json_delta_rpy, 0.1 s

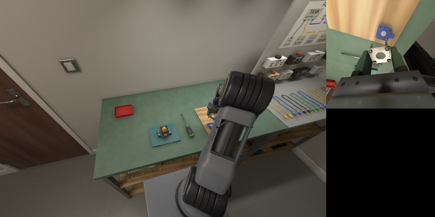R 411 -283 125, 0 1 -100, -88 -48 0, 48. Base. Head -15 47. Camera 17 146 714, 66 -18 -73, -26 -97 0

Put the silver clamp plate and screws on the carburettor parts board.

{"arm": {"position": {"x": -1.3, "y": -25.4, "z": -2.7}, "rotation": {"roll": -0.1, "pitch": 0.0, "yaw": -5.2}, "grip": 0.42}}
